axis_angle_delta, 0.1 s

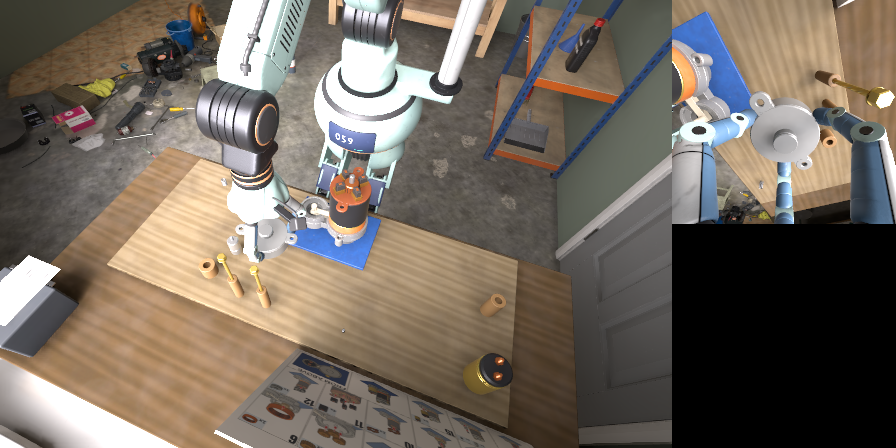R 516 -9 935, 1 0 -100, 63 -77 0, 72, tips 0 -43 146, 39 22 147, -38 22 146. Base. Camera 782 206 1438, -54 -17 -82, -36 93 4

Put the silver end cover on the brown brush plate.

position: -1.1 0.9 5.0; rotation: 0.00 0.07 1.00 7.0; gripper: 5.7; thumb: 0.0 2.0 -0.5; index: -2.6 -1.4 -0.8; middle: 2.6 -1.5 -0.8
